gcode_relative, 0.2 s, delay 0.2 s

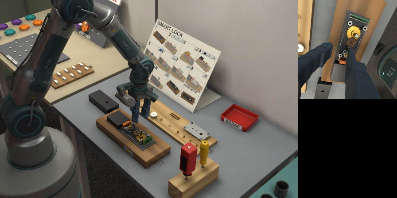R 421 -161 117, -12 3 -99, -97 19 12, 35. Camera -527 -959 1158, 63 49 -61, 61 -79 -1

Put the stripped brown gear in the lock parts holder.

G91 G1 X-3.9 Y-0.6 Z-1.3
